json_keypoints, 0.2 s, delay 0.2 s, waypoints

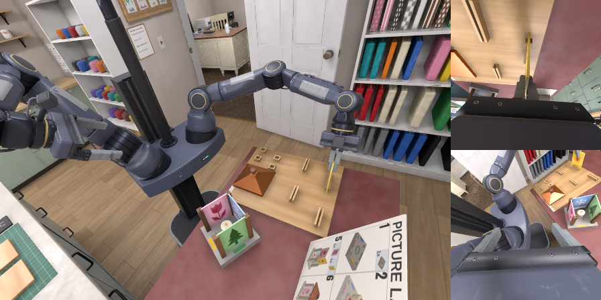R 256 -239 402, -10 74 -66, 94 -15 -31, 110. L 651 268 106, 12 -49 -86, 97 25 0, 3. Base. Camera 815 -276 663, -63 45 -63, 69 70 -18
{"right": {"points": [267.5, -327.8, 481.5, 194.6, -228.7, 422.4, 316.4, -248.7, 381.5]}, "left": {"points": [636.6, 326.6, 209.3, 662.8, 270.6, 105.7, 640.2, 264.9, 105.7]}, "base": [0.0, 0.0, 0.000]}

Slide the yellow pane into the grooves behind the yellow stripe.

{"right": {"points": [267.8, -328.4, 481.3, 194.9, -229.3, 422.2, 316.7, -249.3, 381.4]}, "left": {"points": [635.4, 322.8, 248.2, 660.4, 266.6, 144.7, 640.8, 261.6, 144.7]}, "base": [0.0, -0.4, 0.000]}
